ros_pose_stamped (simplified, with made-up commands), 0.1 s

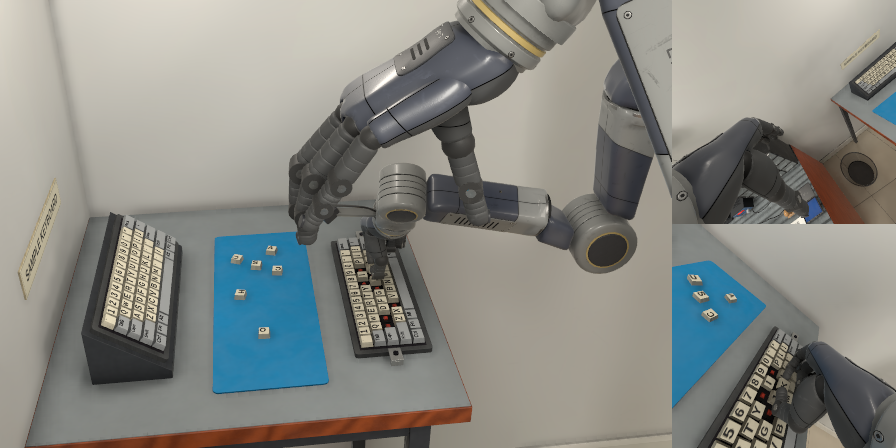R 427 -304 21, 0 0 -100, 11 -99 0, 5, tips 18 32 107, 18 59 108, 6 45 62, -10 43 56, -22 42 51. L 454 274 475, 0 0 -100, -100 0 0, 96, tips 15 12 123, 21 -106 124, 4 -106 125, -12 -107 122, -28 -104 102. Base. Camera 498 743 750, -1 -85 -52, -100 1 0
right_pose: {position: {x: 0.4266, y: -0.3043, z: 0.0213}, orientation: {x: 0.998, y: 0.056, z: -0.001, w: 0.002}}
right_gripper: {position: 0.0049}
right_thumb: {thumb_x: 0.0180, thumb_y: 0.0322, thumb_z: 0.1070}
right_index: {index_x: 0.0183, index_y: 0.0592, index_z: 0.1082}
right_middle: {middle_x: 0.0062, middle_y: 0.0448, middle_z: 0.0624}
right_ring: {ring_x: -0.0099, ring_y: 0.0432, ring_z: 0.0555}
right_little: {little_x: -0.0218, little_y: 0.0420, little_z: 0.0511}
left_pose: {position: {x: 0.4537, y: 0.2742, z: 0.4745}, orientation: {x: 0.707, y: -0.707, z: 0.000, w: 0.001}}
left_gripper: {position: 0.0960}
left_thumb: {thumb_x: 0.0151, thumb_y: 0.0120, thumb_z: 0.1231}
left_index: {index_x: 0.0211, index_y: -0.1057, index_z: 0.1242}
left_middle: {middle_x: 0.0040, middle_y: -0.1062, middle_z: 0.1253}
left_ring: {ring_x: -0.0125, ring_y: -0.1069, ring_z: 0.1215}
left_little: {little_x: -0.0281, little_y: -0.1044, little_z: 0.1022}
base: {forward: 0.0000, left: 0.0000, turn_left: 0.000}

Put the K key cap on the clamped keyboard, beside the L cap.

right_pose: {position: {x: 0.4275, y: -0.3048, z: 0.0199}, orientation: {x: 0.998, y: 0.061, z: -0.002, w: 0.002}}
right_gripper: {position: 0.0000}
right_thumb: {thumb_x: 0.0182, thumb_y: 0.0382, thumb_z: 0.1041}
right_index: {index_x: 0.0194, index_y: 0.0528, index_z: 0.1055}
right_middle: {middle_x: 0.0062, middle_y: 0.0448, middle_z: 0.0623}
right_ring: {ring_x: -0.0101, ring_y: 0.0435, ring_z: 0.0553}
right_little: {little_x: -0.0213, little_y: 0.0412, little_z: 0.0513}
left_pose: {position: {x: 0.4539, y: 0.2742, z: 0.4745}, orientation: {x: 0.707, y: -0.707, z: -0.001, w: 0.002}}
